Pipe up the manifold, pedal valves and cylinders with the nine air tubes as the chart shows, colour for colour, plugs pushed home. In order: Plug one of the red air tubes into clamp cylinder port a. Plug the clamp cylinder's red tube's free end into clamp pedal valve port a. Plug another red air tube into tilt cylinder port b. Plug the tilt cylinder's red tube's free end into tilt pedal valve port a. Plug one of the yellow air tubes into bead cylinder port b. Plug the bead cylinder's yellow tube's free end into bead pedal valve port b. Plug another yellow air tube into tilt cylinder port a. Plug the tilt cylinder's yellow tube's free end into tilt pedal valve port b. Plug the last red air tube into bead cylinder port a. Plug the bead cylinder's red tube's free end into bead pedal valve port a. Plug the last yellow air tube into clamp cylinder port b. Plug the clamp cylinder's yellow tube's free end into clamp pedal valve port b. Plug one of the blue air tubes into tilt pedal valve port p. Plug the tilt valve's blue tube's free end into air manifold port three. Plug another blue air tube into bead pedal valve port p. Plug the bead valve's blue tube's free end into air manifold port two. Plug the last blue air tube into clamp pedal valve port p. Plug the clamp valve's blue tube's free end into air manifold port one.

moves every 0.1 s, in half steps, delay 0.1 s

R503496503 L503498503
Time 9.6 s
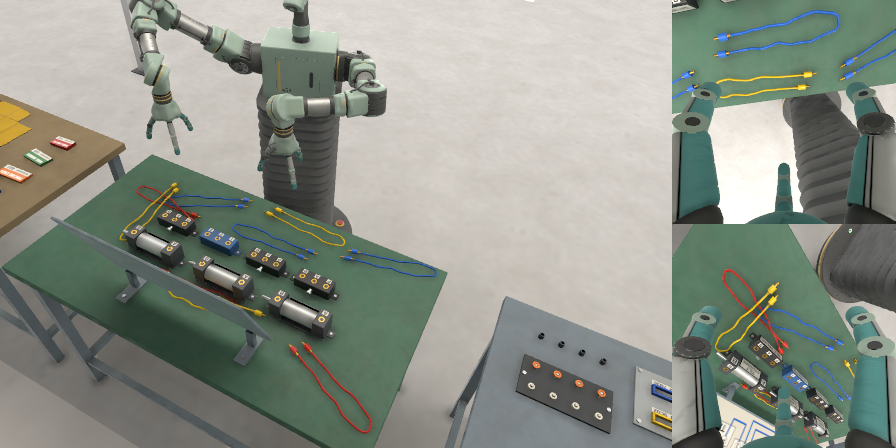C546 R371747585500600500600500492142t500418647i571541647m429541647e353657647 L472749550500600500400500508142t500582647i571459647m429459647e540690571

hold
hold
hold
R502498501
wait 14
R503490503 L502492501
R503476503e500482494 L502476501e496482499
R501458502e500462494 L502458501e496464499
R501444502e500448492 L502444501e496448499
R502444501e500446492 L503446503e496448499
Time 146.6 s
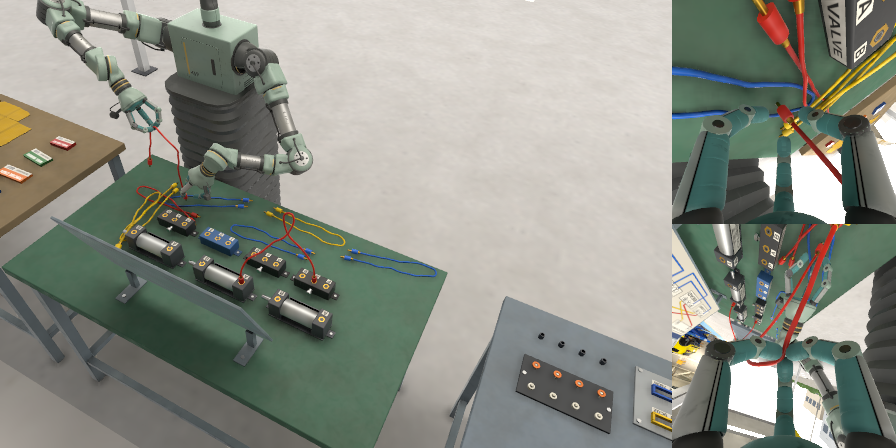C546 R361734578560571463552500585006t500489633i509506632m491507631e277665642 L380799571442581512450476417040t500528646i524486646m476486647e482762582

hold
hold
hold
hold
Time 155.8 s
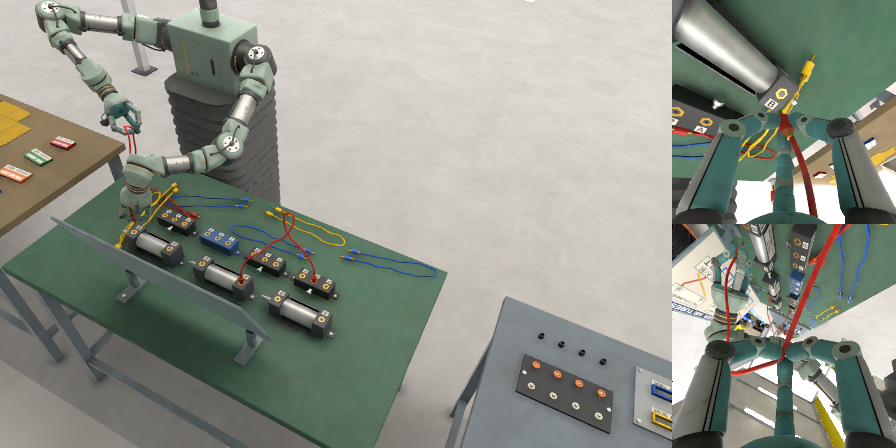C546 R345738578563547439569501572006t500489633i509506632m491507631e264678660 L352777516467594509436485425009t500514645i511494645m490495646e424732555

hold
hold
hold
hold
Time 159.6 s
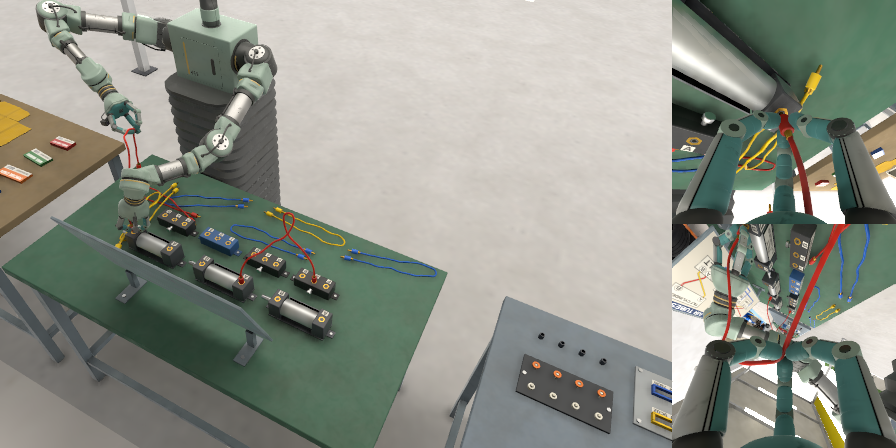C546 R345737578563547439569501572006t500489633i509506632m491506631e264678660 L349787514470595511436488424010t500514645i511494645m490495646e417732558

Lt498475484
L505502503t498475484
L505508503t498475484
L505516503t498475484
L507522502t498475484
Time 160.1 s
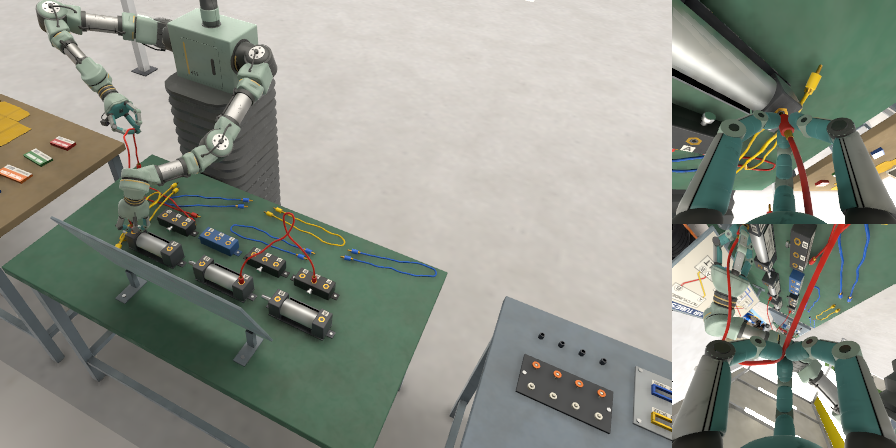C546 R345738578563547439569501572006t500489633i509506632m491506631e264678660 L349787514470595511436488424010t500514645i511494645m490495646e417732558

L507522502t498475484
L507524502t498475484
L509528502t498475484
L509532502t498475484
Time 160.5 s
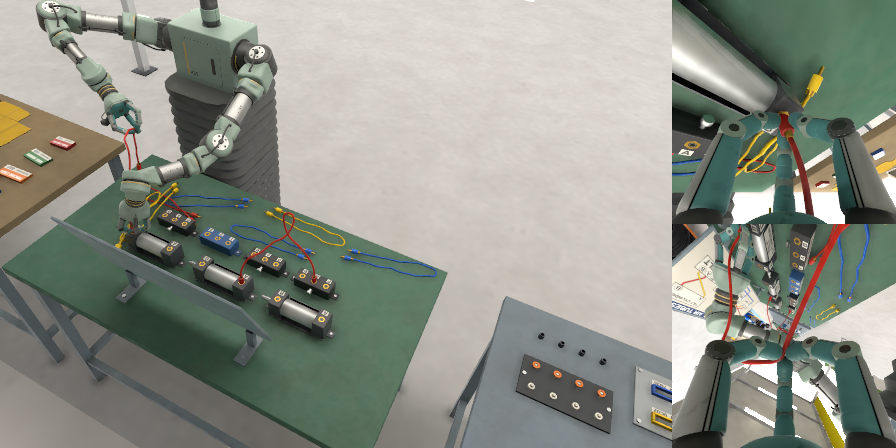C546 R345737578563547439569502572006t500489633i509506632m491506631e264678660 L349789514469595510436488424009t500514645i511494645m490495646e417733558

L509530502t498475484i478516483
L509530502t500476485i472517477m532517473
hold
hold
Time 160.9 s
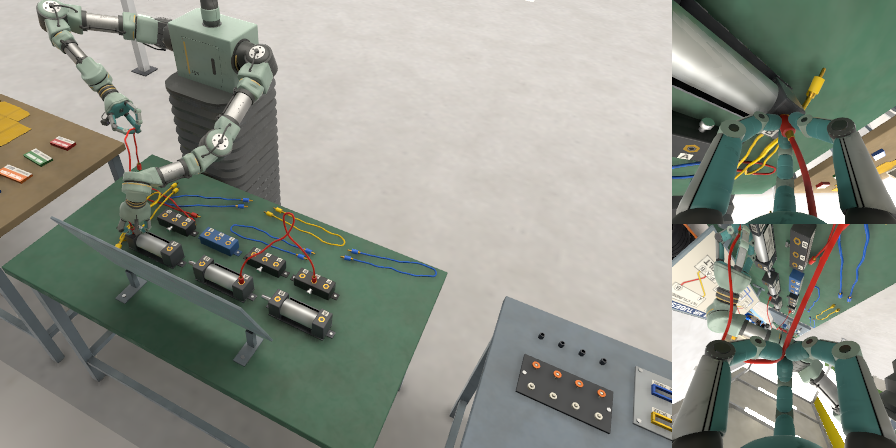C546 R345737578563547439569502572006t500489633i509506632m491506631e264678659 L349790514469595510436487424009t500515645i509494644m489496646e416733558

hold
L507524504
L508522506
hold
hold
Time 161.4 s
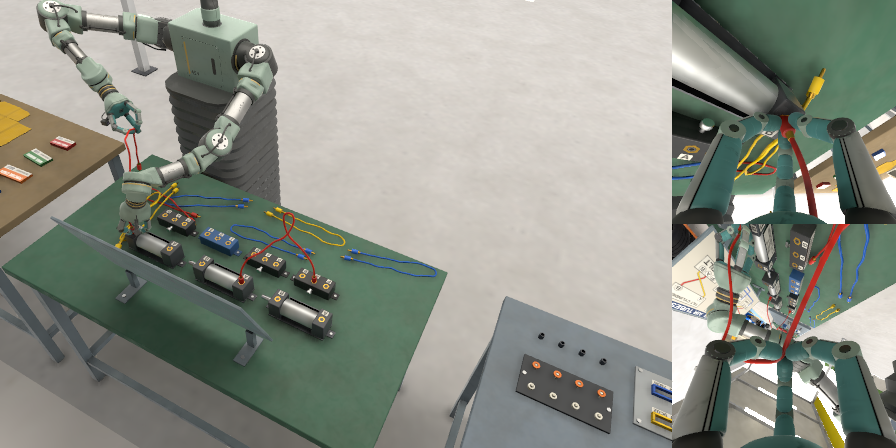C546 R345737578563547439569501572006t500489633i509506632m491506631e264678659 L349790514469595510436487425009t500514644i508493643m488495646e416733559

L508524508
L508528508
hold
hold
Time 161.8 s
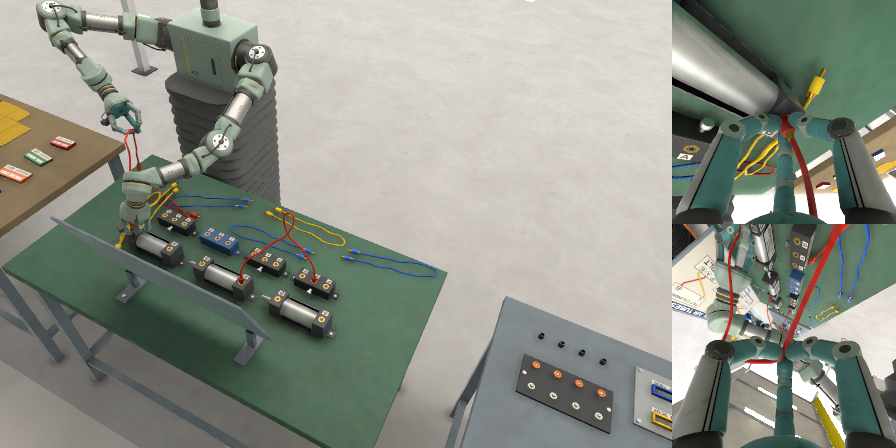C546 R345737578563547439569501572006t500489633i509506632m491506631e264678659 L349790514469595510436487424009t500514645i508494643m488495646e417734558

hold
L508512506t500487494i486509491m519509489
L508500506t500499500i499500500m501500500
L508498506t500501500i501499500m499499500
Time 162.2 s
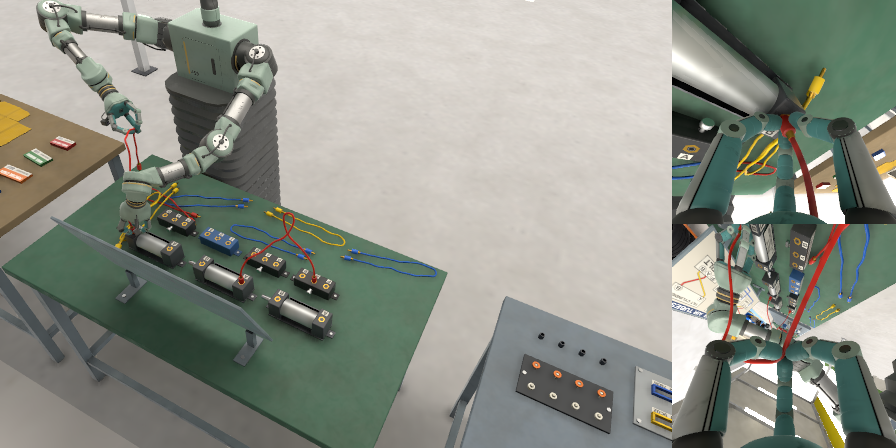C546 R345737578563547439569501572006t500489633i509506632m491506631e264678659 L349790514469595510436487424010t500515645i509494643m488496646e417734558

L510494506t500502499i502498500m498499500
L515470502t500503499i504498500m498499499
L527444499t500508500i510495502m491494499
L552416492502500506500t500512501i513494503m489491500
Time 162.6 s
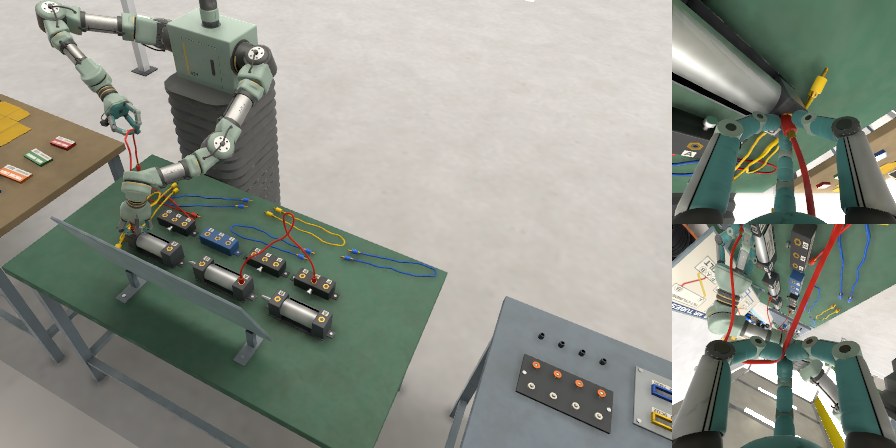C546 R345738577563547439569501572006t500489633i509506632m491506631e264678660 L350790514470595511436488424016t500519645i510493643m485494646e418734558

L580402488504498513500t500508501m490492500
L616406491506494521500t500503501i507497502m496496501
L636414504508488523500
L638430541515472517500
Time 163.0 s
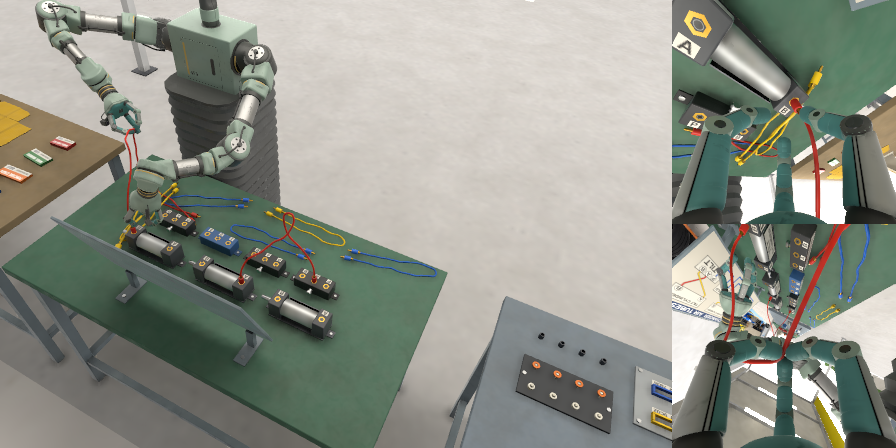C546 R345737578563547439569501572006t500489633i509506632m491506631e264678660 L362775512463592511438485423040t500528646i523487646m475486646e431733554

L624440580521456507500
L609452615524442497500i501499500
L596458637529434492500
L580464648532426489500
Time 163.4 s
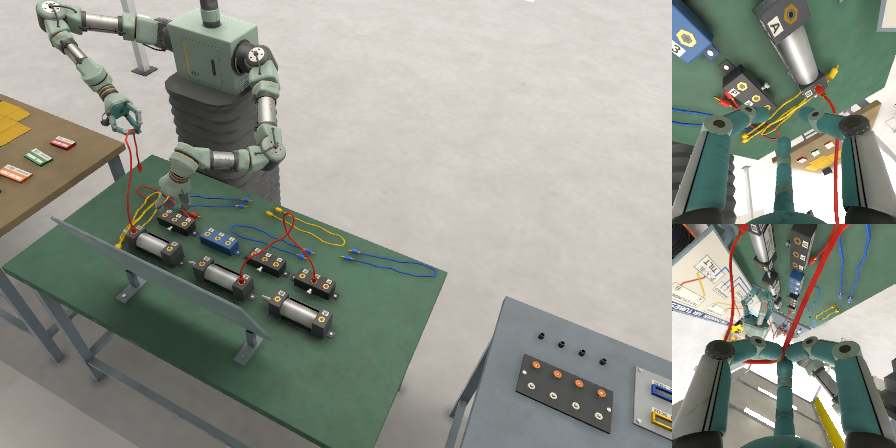C546 R345737578563547439569501572006t500489633i509506632m491506631e264678660 L382765523457590509459490409040t500528646i524486646m475486647e459735555

L564468648535422490500
L538474637538420494500
L513478623539420498500
L481482605540422501500
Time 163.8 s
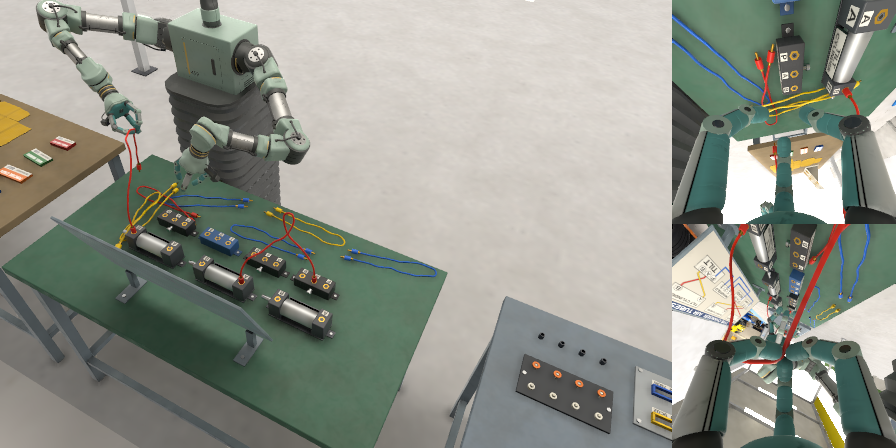C546 R345737578563547439569501572006t500489633i509506632m491506631e264678660 L391761545457590507500507400040t500528646i524486646m475486647e479730559

L457486591540422503500
L438488582543424505500
L426490577543424507500
L421492576546424508500
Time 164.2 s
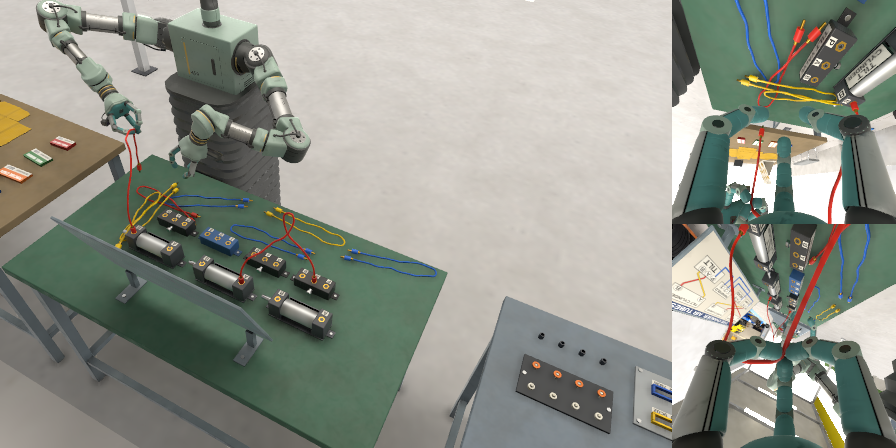C546 R345738578563547439569501572006t500489633i509506632m491506631e264678660 L386759558453588507536525410040t500528646i524486646m475486647e480728558

L421492574546424508500
L420490572546426508500e428524487
L422490571548428509500
L427492568546432508500
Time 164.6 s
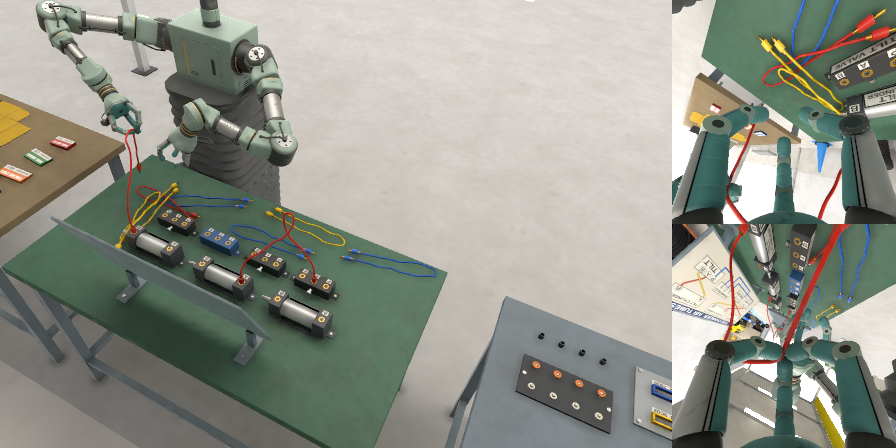C546 R345738578563547439569501572006t500489633i509506632m491506631e264678660 L373758569447584507566546440040t500528646i524486646m475486647e470730555

L434492562543438507500
L445494550537450506500
L459494538528462505500
L476496525518476503500
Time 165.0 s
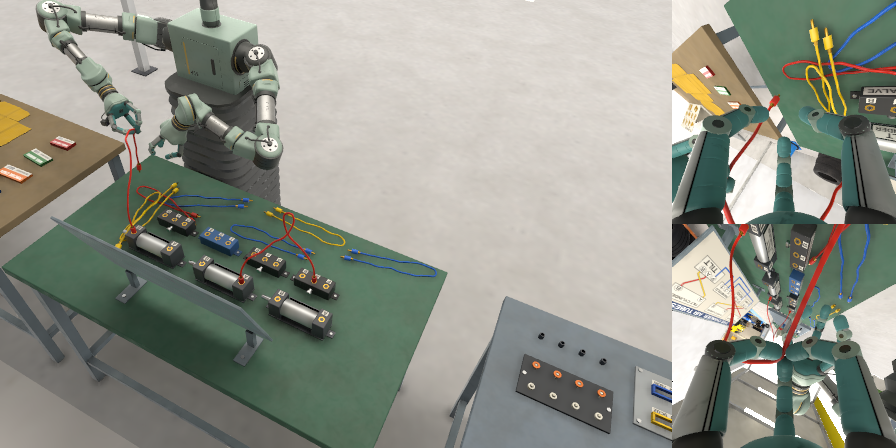C546 R345738578563547439569501572006t500489633i509506632m491506631e264678660 L361757578441581507578559478040t500528646i524486646m475486647e459733554

hold
hold
hold
hold
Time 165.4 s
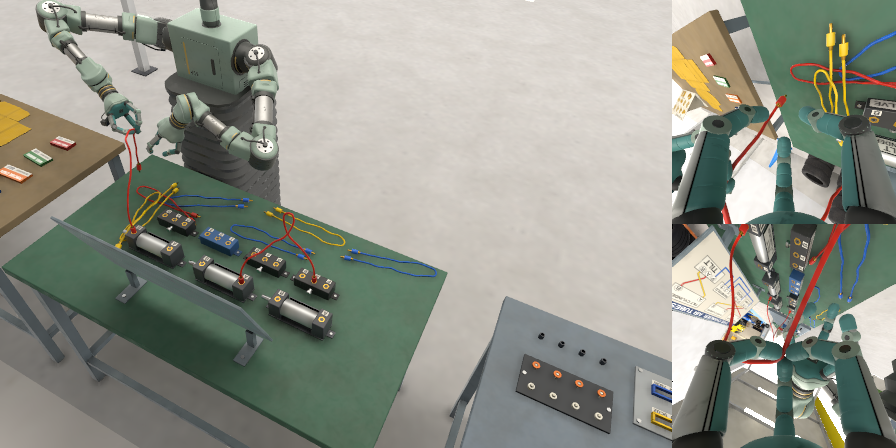C546 R345738578563547439569501572006t500489633i509506632m491506631e264678660 L358757581439579507579561491040t500528646i524486646m475486647e455734554

L501496502
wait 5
L501498502
hold
hold
L483516498501500504500
L463536496500500508500
L442558493501500510500
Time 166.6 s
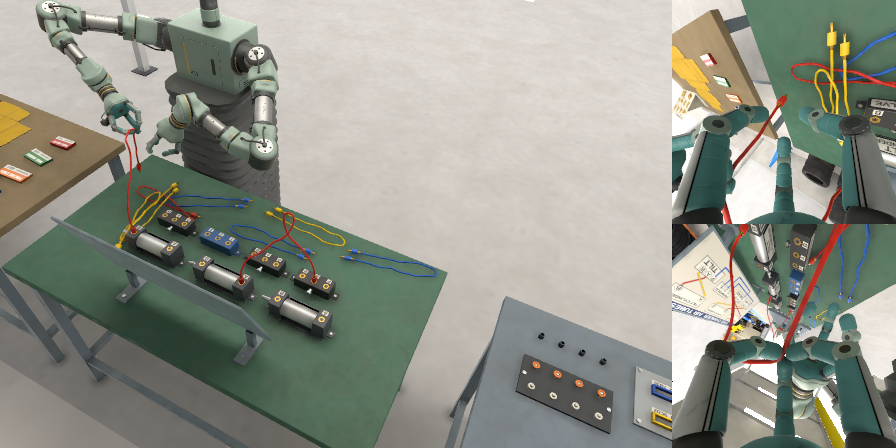C546 R345737578563547439569501572006t500489633i509506632m491506631e264678660 L357757581439579507578562491040t500528646i524486646m475486647e455735554

L430568494499500511500
L429572497498500509500e454580544
L434568502
L445560505
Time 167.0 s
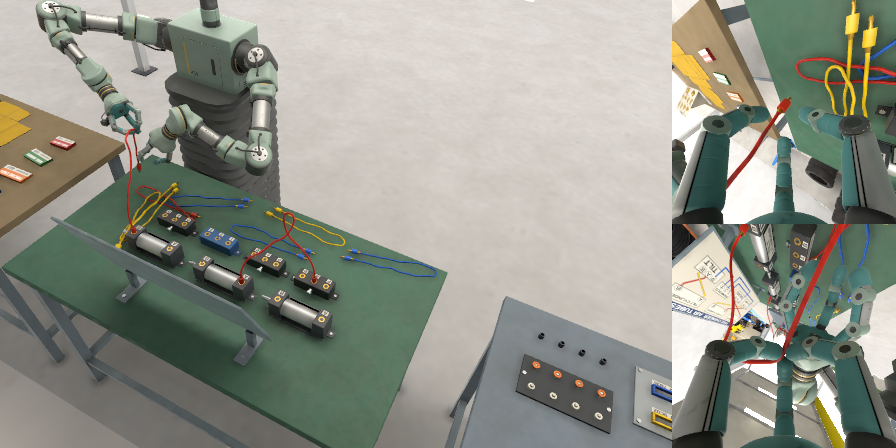C546 R345738578563547439569501572006t500489633i509506632m491506631e264678660 L347767580435576507575565490040t500528646i524486646m475486647e449746559

L456550506
L472532506
L485516504
hold
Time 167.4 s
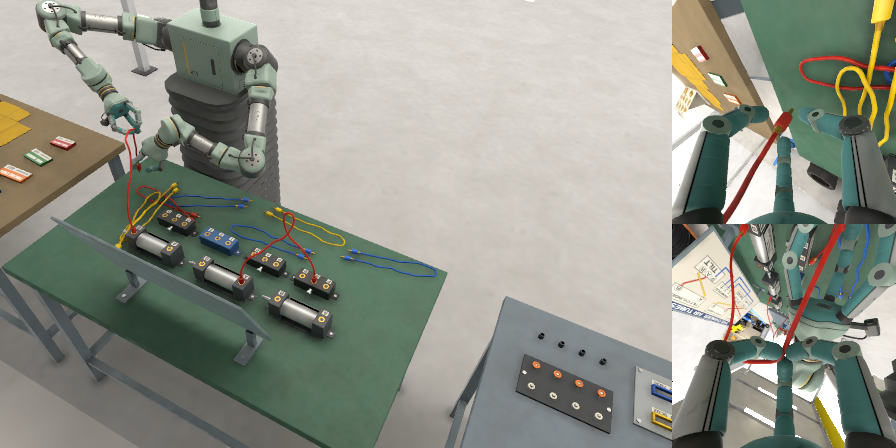C546 R345738578563547439569501572006t500489633i509506632m491506631e264678660 L339775580434575507574566490040t500528646i524486646m475486647e443753564

hold
hold
hold
L502498501t500496500i496502500m505502500
L500498500
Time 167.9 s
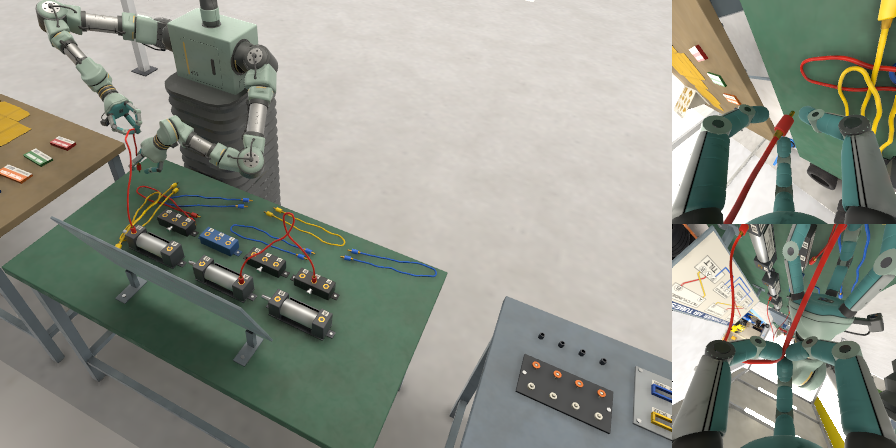C546 R345738578563547439569501572006t500489633i509506632m491506631e264678660 L338776580434575507574566490040t500528646i524486646m475486647e442754565

Lt500496500i496502500m505503500
Lt500496500i496503500m504503500
L502498501t500496500i496503500m504503500
Lt500496500m505503500
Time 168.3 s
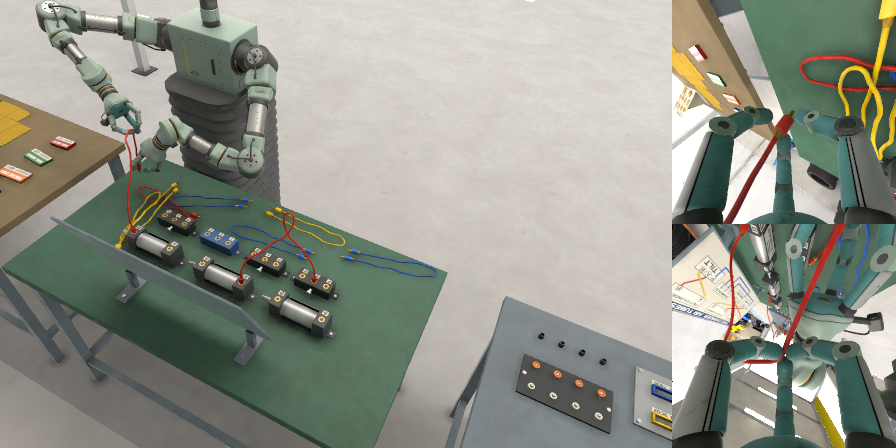C546 R345738578563547439569501572006t500489633i509506632m491506631e264678660 L338777580434575507574566490030t500523646i520488646m481489647e442754565

Lt500496500i496502500m505503500
Lt500496500i496502500m505503500
Lt500496500i496502500m505503500
Lt500496500i496502500m505503500
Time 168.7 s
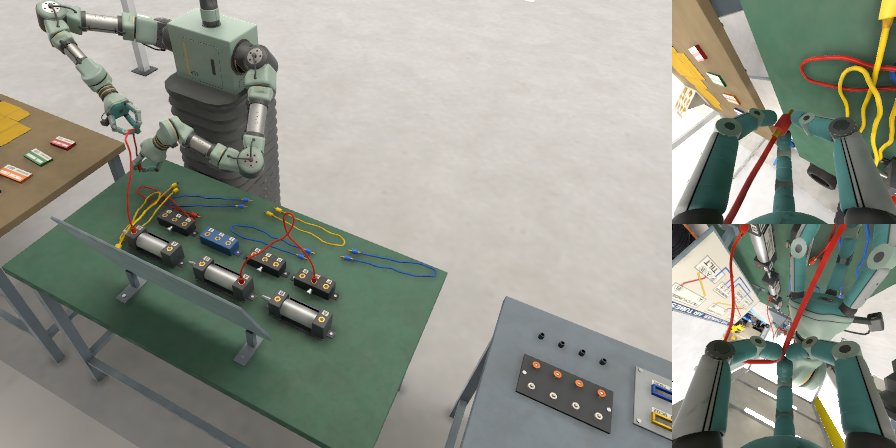C546 R345738578563547439569501572006t500489633i509506632m491506631e264678660 L338777580434575507574566490018t500517646i515491647m487492647e442754565

Lt500495500i500501500m501501499
Lt500495498i493504497m508504496
Lt500486492i480512487m521512486
Lt500477485i468518475m531518475
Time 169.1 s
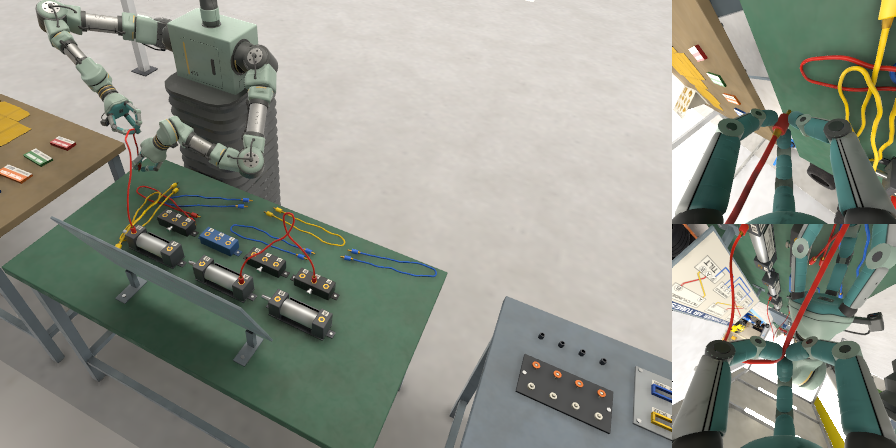C546 R345738578563547439569501572006t500489633i509506632m491506631e264678660 L338777580434575507574566490013t500514646i514492647m489493647e442754565

Lt500475483i467518472m533518471
Lt500476484m532517472
Lt500477485i468517474m532517473
L502496501501500502500
hold
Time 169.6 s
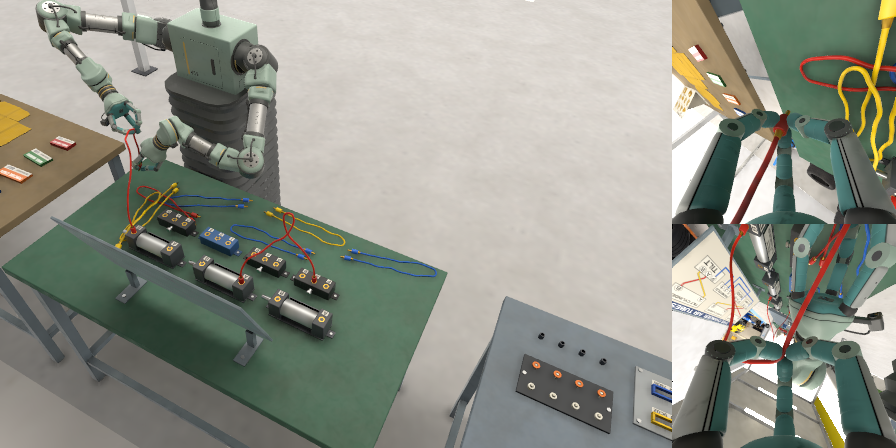C546 R345737578563547439569501572006t500489633i509506632m491506631e264678660 L338777580434575507574566490009t500512645i513493646m490495646e442754565

hold
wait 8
Rt500503498i496497497m502498498 Li467517473m532516473
Rt500498499i502500499m497501500
Rt500492500i508504500m492504501
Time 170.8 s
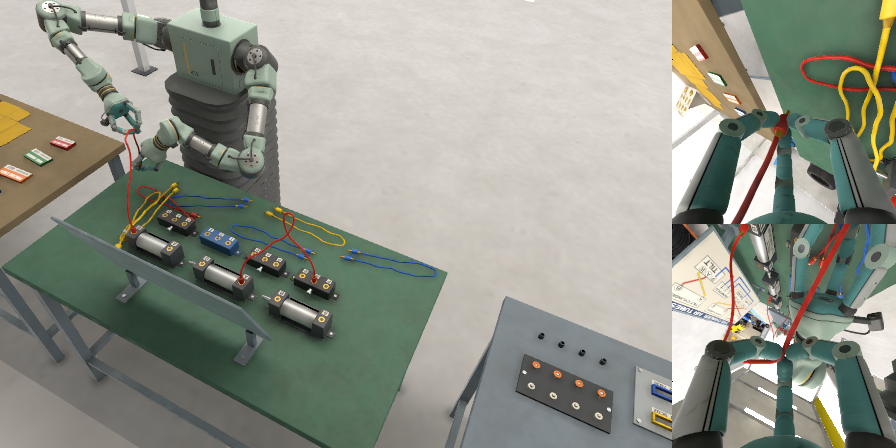C546 R345737578563547439569501572006t500489633i509506632m491506631e264678660 L338777580434574507574567491009t500512645i513493646m490495646e443754565

Rt500490500i510505500m490505501
Rt500491500i510505501
Rt500496500i505502501 Lt500477485i468518474m532518472
L502498501
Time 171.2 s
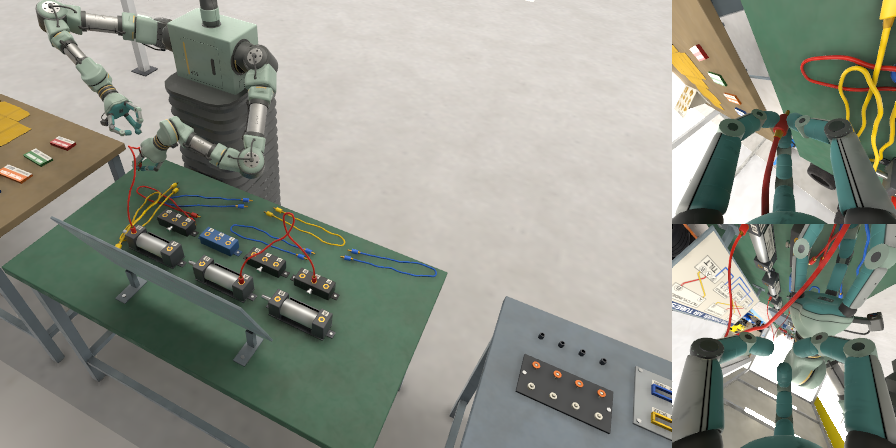C546 R345737578563547439569501572027t500478633i518511632m482511632e264678660 L338777580434574507574567490009t500512645i513493646m490495646e443754565

hold
hold
hold
R494490510
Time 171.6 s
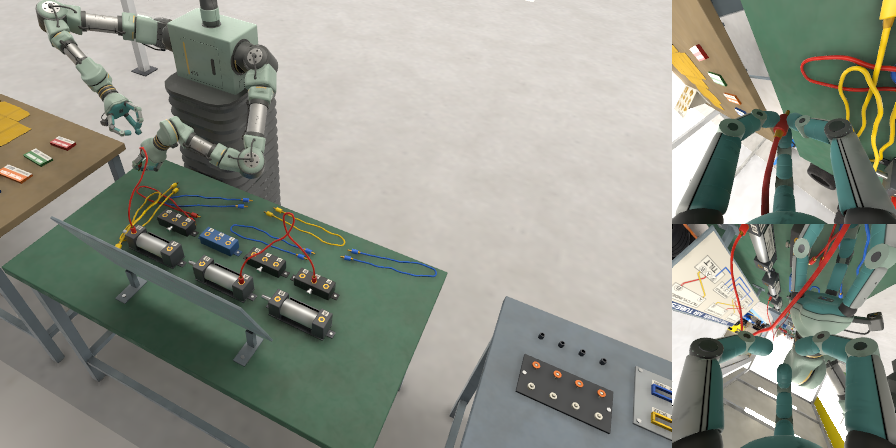C546 R345738578563547439569501572028t500478633i519511633m481511632e264678660 L338777580434574507574567491009t500512645i513493646m490495646e443754565

R480476524
R460458544
R440438562501500502500
R434430568508506506500 L503484503
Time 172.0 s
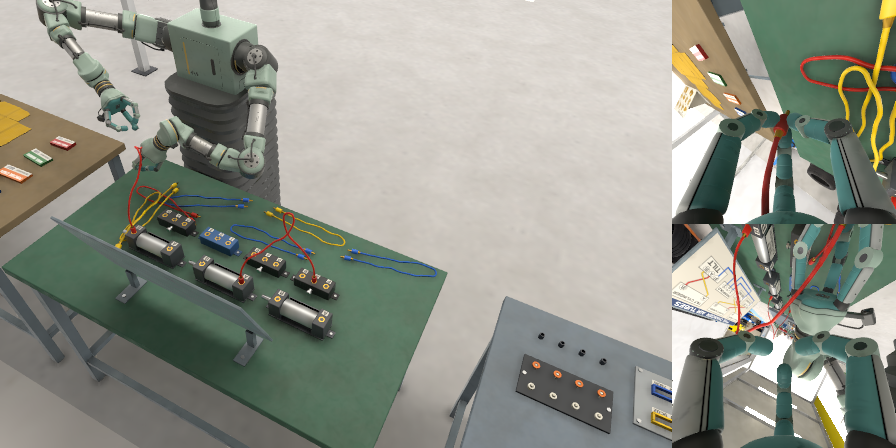C546 R341734581563547439569502572028t500478633i519511633m481511632e264675664 L338777580434574507574567491009t500512645i513493646m490495646e443754565

R436430561518514514500e569332570 L504460501
R448442545524520520500e596322538 L519440493501492496500
R462456527525522522500e603340511 L542432480506478486500
R477470513519520517500e586384497 L572452468510462476500
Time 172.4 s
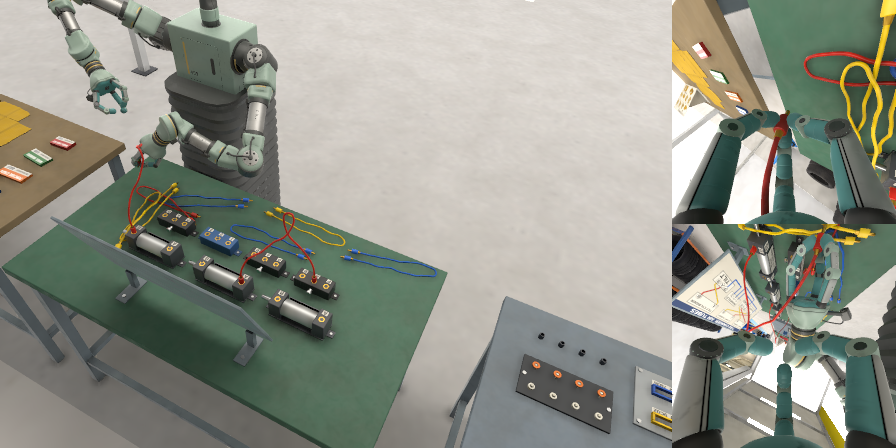C546 R331725590558555439572500569028t500478633i519511633m481511632e271653677 L338773580434575507574566491009t500512645i513493646m490495646e442752563

Re556432491 L598488456512448470500
R495492504 L613524450512438468500
L622544446512432468500
L623552441508428469500
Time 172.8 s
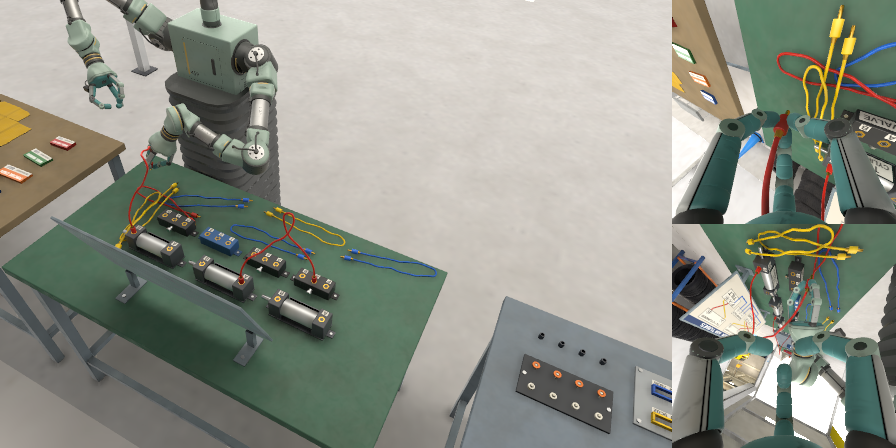C546 R328722591548564440578500563028t500478633i519511633m481511632e281639678 L354770573446584495582554518009t500512645i513493645m490495646e448742557

L621558435506426469500
L607558421503428472500e552490502
L581554401500436477500
L550546387500446484500
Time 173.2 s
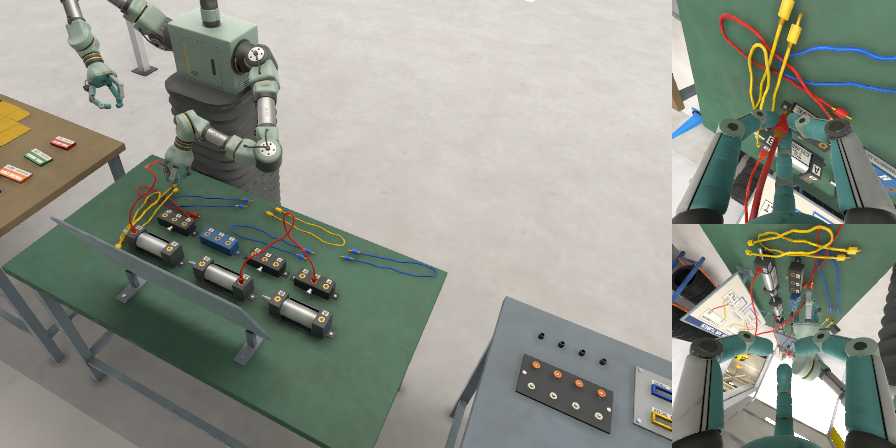C546 R328722592548564440578500562028t500478633i519511633m481511632e282638678 L372779561465592480576540551009t500512645i513493646m490495646e459738556

L521536382499460488500
L504526395498472492500
L495516416496482495500
L495510443497488497500
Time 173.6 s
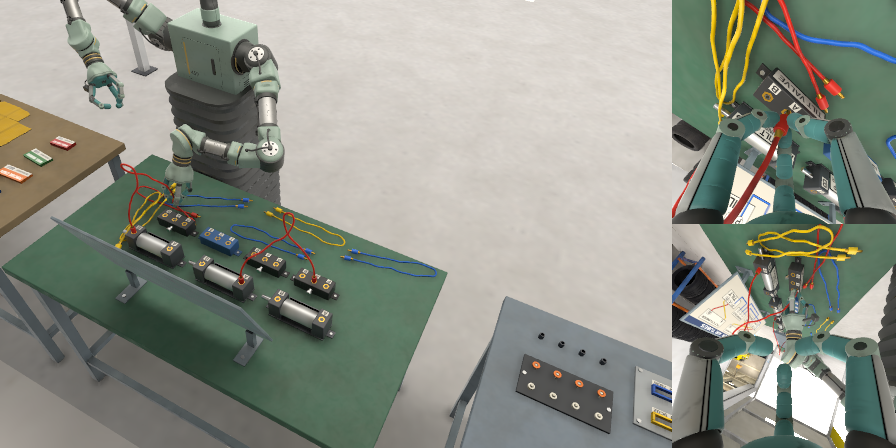C546 R328722591548564440578500563028t500478633i519511633m481511632e281638677 L376786543477594474566535567009t500512645i513493646m490495646e460738557

L498504469
hold
hold
hold
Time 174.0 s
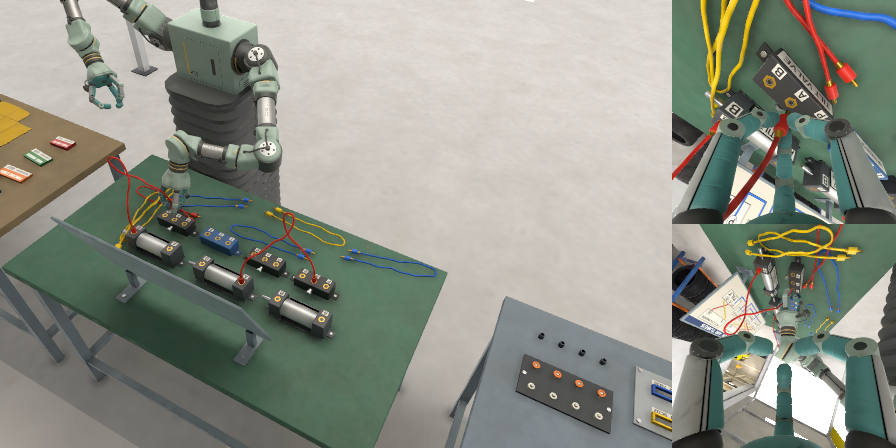C546 R328722592548564440578500563028t500478633i519511633m481511632e281638678 L376787538479594472563535569009t500512645i513493646m490495646e458738556

hold
hold
L499512498
L499526496502500499500
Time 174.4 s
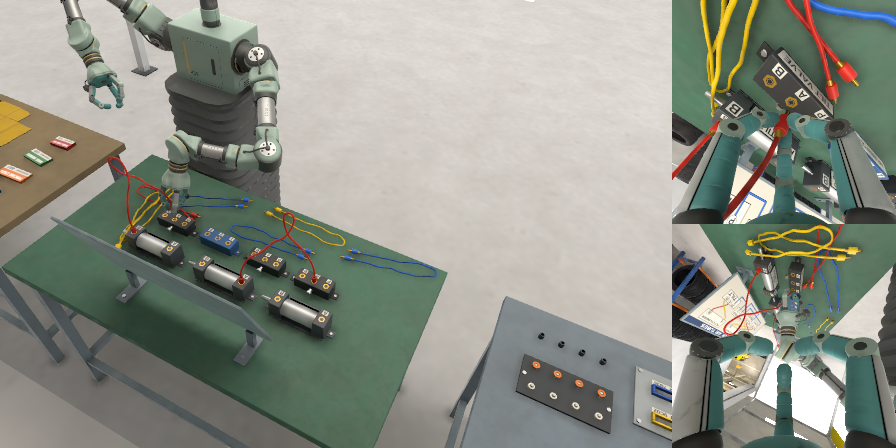C546 R328722592548564440578500563028t500478633i519511633m481511632e281638678 L376787538479594472563535569009t500512645i513493646m490495646e458738556

L499532496
L499526498
L500520500
L501514502
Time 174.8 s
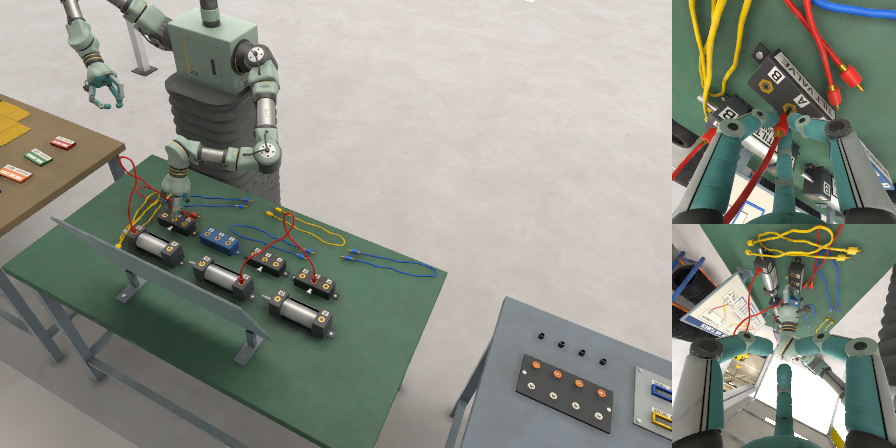C546 R328722592548564440578500563028t500478633i519511633m481511632e281638678 L376791537479594473564534569009t500512645i513493646m490495646e458740557

L501514502
L503510503
L502508501
hold
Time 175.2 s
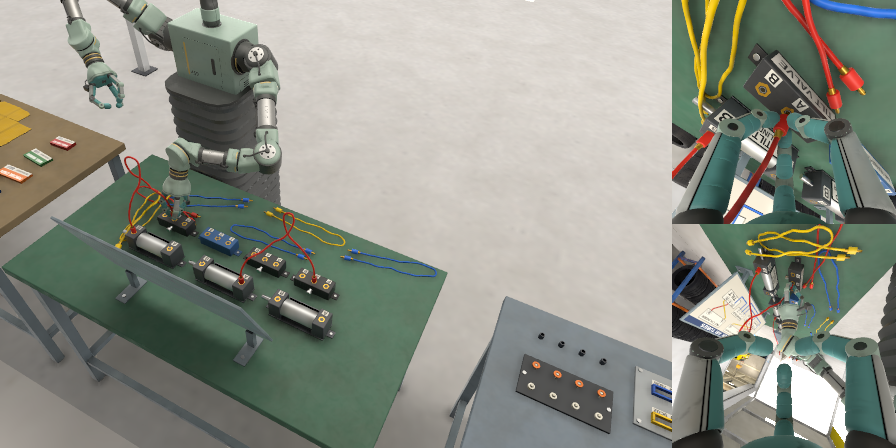C546 R328722592548564440578501563028t500478633i519511633m481511632e282638678 L376794537479594473563534570009t500512645i513493646m490495646e458742558

hold
hold
L501502502
hold
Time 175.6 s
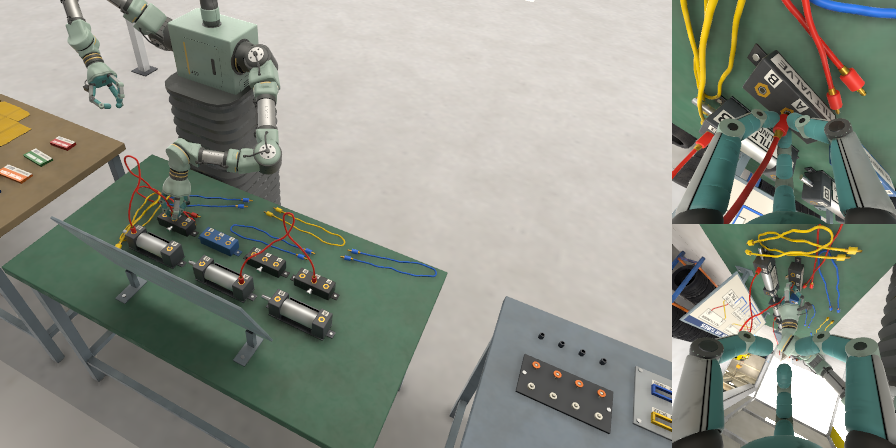C546 R328722592548564440578500563028t500478633i519511633m481511632e281638677 L376794537479594473563534569009t500512645i513493645m490495646e458742558

hold
L501510502
L503518503
L503522503
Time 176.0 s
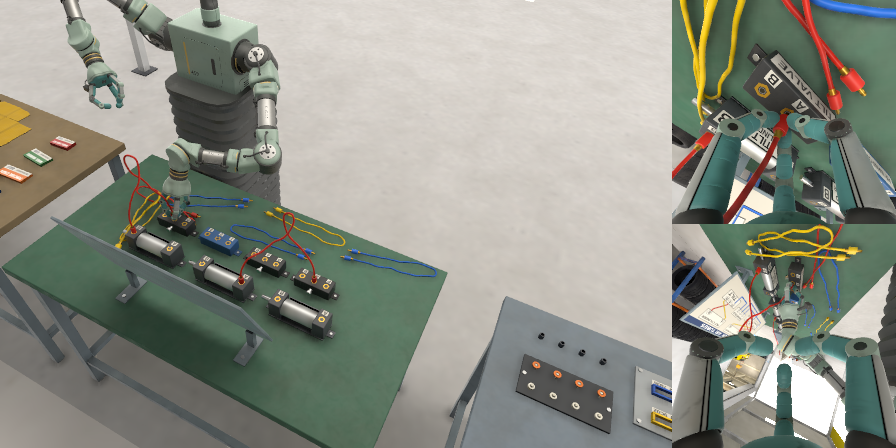C546 R328722592548564440578500563028t500478633i519511633m481511632e281638677 L376795537479594473563534569009t500512645i513493646m490495646e458742558

L503522503
L504526505
L504528505
L504530505
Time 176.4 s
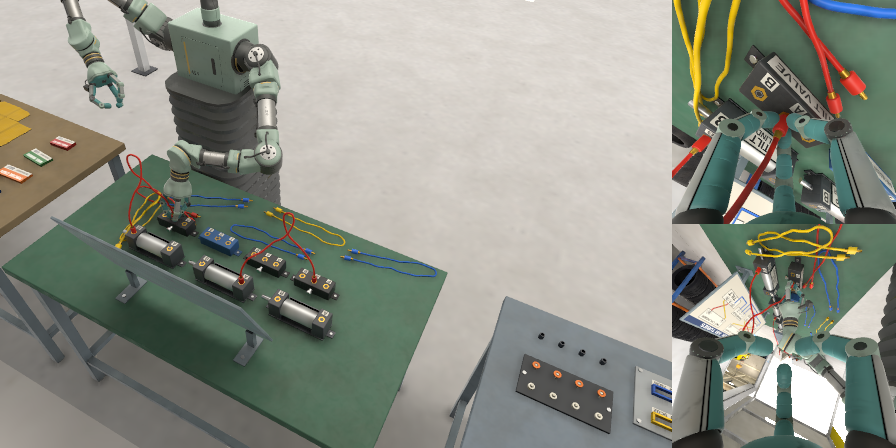C546 R328722592548564440578501563028t500478633i519511633m481511632e281638677 L376796537479594472563535569009t500511644i513492645m490494646e458743559

L503532503
L503532503
hold
hold
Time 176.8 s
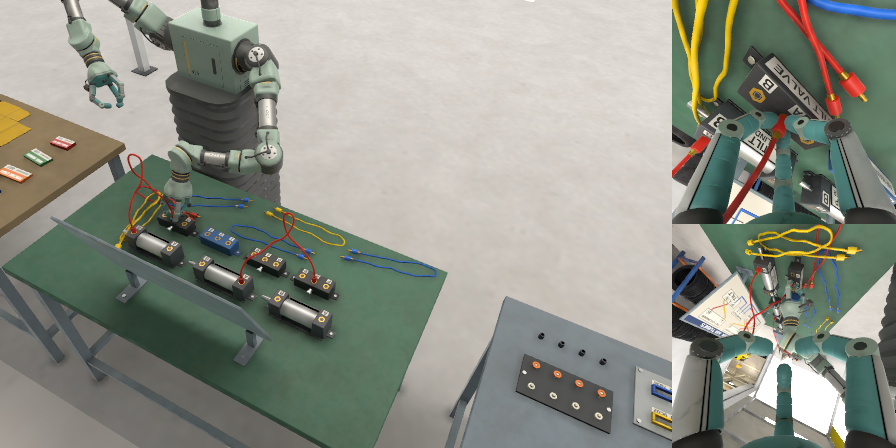C546 R328722592548564440578501563028t500478633i519511633m481511632e281638677 L376797537478594472563535569009t500509642i513491646m490493646e458744559

hold
L503526503
L505522503
L505522505
hold
L505526505
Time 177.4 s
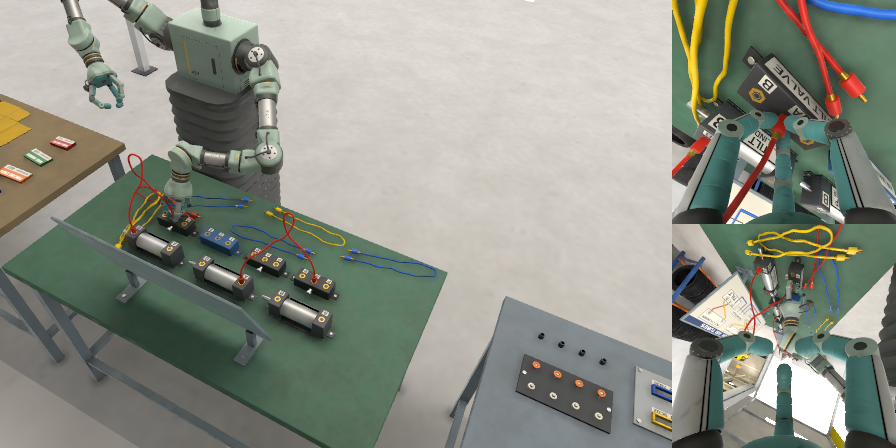C546 R328722592548564440578501563028t500478633i519511633m481511632e281638677 L376797537478594472563535569009t500509642i513491646m490493646e459744559

L505528505
hold
hold
hold
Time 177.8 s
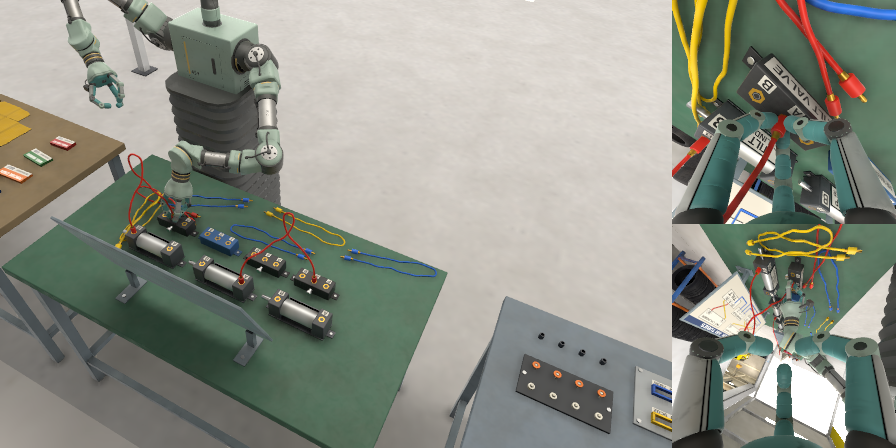C546 R328722592548564440578501563028t500478633i519511633m481511632e282638677 L376797537478593472563536569009t500508642i513491646m490492646e459744559

L505512505t500486492i475516482m526516481
L505500505t500495497i490506495m510506495
L505498505t500501500i500500501m499500500
L505494505t500502500i501499500m499499500
L511472511t500503500i502499500m498499500
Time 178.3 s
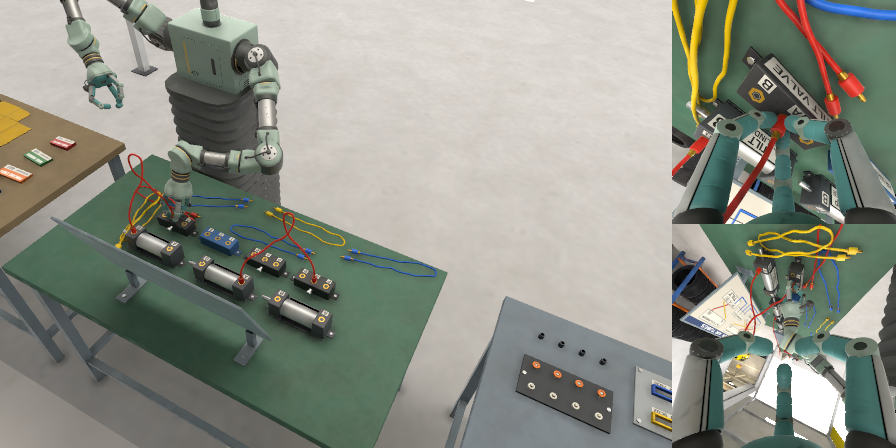C546 R328722591548564440578500563028t500478633i519511633m481511632e282638677 L376797537479594473563535569011t500509642i514490646m489492646e459744559

L518446522t500505500i503499499m497499499
L536418542t500513502i509497499m488494499
L555404564t500513504i509497499m488494500
L573402584498500501500t500511503i507498500m491496500
